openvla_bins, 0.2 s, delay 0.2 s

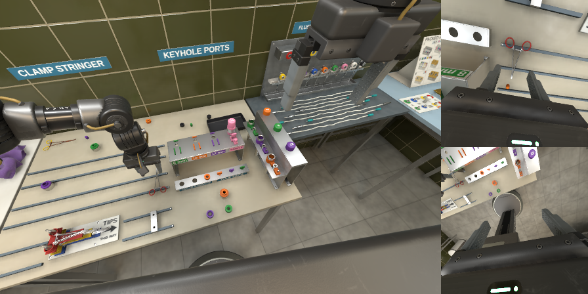R 164 -78 273, 0 61 79, 99 -11 9, 110. L -271 95 674, 0 62 79, -97 17 -14, 56. Base. Camera 691, 0 -61 -79

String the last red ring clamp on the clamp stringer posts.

128 128 128 128 128 128 255 128 134 134 128 127 126 111 128 128 128
